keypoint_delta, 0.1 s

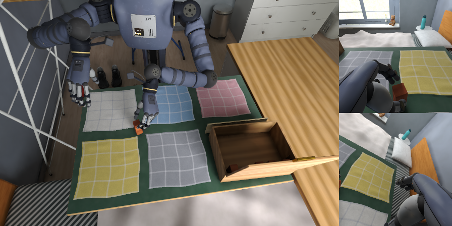R -295 558 491, 0 100 0, -10 0 -100, 96, tips 15 -12 123, 21 106 124, 4 106 125, -13 107 122, -28 104 102. L -135 715 459, -50 82 -28, -43 5 90, 42, tips 15 -18 124, 24 -75 125, 6 -75 125, -10 -40 66, -21 -39 59. Base. Camera 799, 0 82 58, 100 0 0

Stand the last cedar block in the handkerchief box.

R500500500500500500500500500t500500500 L499505499501500500501500500t500500500i500500500m500500499r500500499l501500500
